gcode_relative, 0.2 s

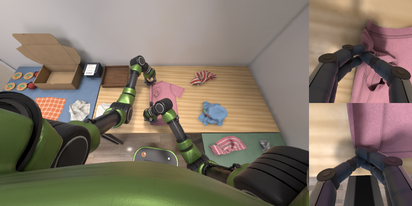R 345 72 44, 0 0 -100, 21 -98 0, 0, tips 0 0 143, 12 0 145, -12 5 147. L 653 132 45, 0 0 -100, 21 -98 0, 0, tips 0 9 144, 12 -2 147, -12 -3 146. Base. Head 9 63. Camera 96 10 813, 45 7 -89, 15 -99 0

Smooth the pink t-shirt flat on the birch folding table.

T1 G91 G1 X1.7 Y-12.2 Z11.9 A-0.1 B-1.1 C-0.6 S0.4
T2 G91 G1 X2.8 Y-12.2 Z12.6 A0.2 B-1.4 C-0.1 S0.0
